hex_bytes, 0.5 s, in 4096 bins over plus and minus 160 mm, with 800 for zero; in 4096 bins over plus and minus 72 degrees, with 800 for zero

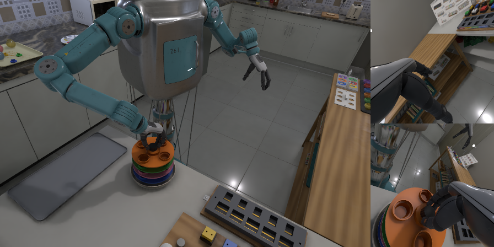R -79 631 659, -1 100 1, 84 0 55, 27, tips 16 27 124, 24 68 125, 6 68 125. L 386 519 1029, 0 100 0, -69 0 73, 96, tips 15 12 123, 21 -106 124, 4 -106 125. Base. Camera 1632, 5 61 79, 100 -8 0

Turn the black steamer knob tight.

7F980081B80180088DE1E80A82E7F28017EA7F48017ED7F2800800800800800800000800800800800800800800800800800800800
